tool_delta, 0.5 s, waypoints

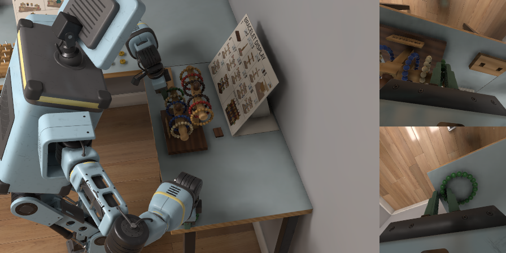R 10 1469 908, -1 100 0, -3 0 100, 20. L -78 1376 1422, 26 97 5, -20 0 98, 10. Base. Camera 1481, 1 74 67, 100 -1 0

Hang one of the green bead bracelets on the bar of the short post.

R500500499500500500486 L500500500500500500512 B500500500
